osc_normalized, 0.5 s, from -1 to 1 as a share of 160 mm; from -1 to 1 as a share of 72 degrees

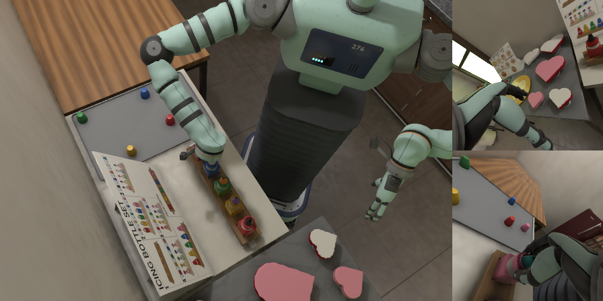R 306 -312 112, 0 0 -100, -89 -46 0, 30, tips 13 18 104, 18 61 105, 4 61 105. L 375 210 245, 0 0 -100, -100 0 0, 81, tips 13 10 103, 18 -89 104, 3 -90 105. Base. Camera 800 -135 1137, -44 -8 -90, -31 95 7

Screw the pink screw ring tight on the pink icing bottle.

[-0.004, -0.005, -0.005, -0.001, 0.000, -0.821, 0.62, 0.000, 0.000, 0.000, 0.000, 0.000, 0.000, 0.000, 0.000, 0.000, 0.000, 0.000, 0.000, 0.000, 0.000, 0.000, -1.00, 0.000, 0.000, 0.000, 0.000, 0.000, 0.000, 0.000, 0.000, 0.000, 0.000, 0.000, 0.000]
